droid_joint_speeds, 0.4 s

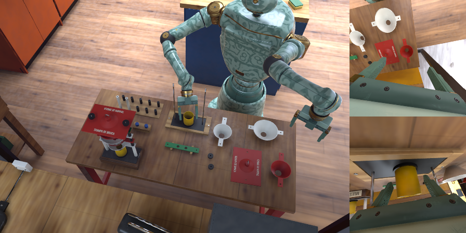R joints 79 38 -91 100 -150 43 -153, 597 -65 56, 54 49 -68, -67 74 0, 80. L joints 121 -6 83 72 -57 -132 -20, 523 483 348, 0 0 -100, 0 100 0, 110. Torso joints 236. Base. Camera 1328 453 1365, -43 -37 -82, -61 79 -3

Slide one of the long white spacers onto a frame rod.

[-0.03, 0.44, 0.09, 0.49, 0.00, 0.11, 0.20, 0.27, 0.00, 0.00, 0.00, -0.01, 0.00, 0.00, 0.00, 0.00, 0.000, 0.000, 0.000, 0.000]
